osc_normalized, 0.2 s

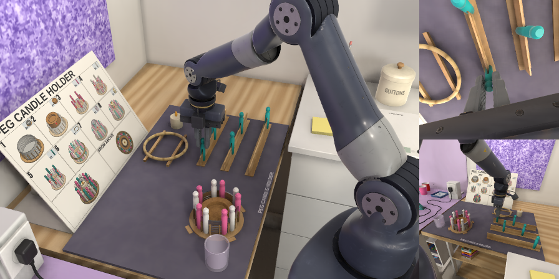R 569 -9 874, 0 0 -100, -89 -45 0, 13. Base. Camera -78 623 1567, 56 -57 -60, -72 -70 -1

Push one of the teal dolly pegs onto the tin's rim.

[0.000, 0.002, 0.080, -0.001, 0.004, 0.000, 0.82, 0.000, 0.000, 0.000]
